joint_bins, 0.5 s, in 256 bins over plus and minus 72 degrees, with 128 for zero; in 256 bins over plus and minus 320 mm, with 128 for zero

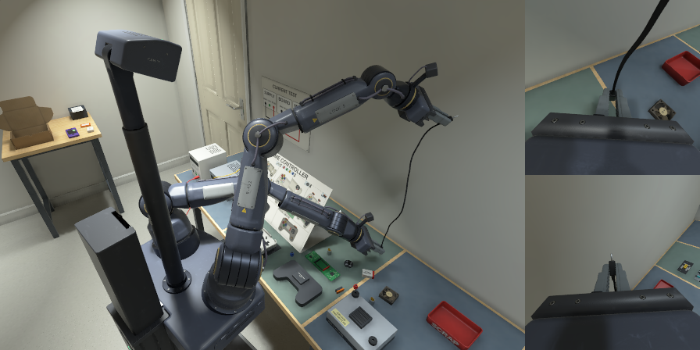R joints -42 47 -112 54 40 54 17, 601 -447 644, 65 -59 -47, -75 -62 -26, 11. L joints -36 100 24 32 -80 18 43, 606 -378 94, 56 -58 -60, -72 -70 0, 11. Torso joints 588. Base. Camera -269 -634 980, 59 59 -56, 70 -72 -2

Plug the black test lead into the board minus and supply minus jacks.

122 109 129 132 125 143 98 0 137 98 131 162 131 130 124 0 128 128 128 128
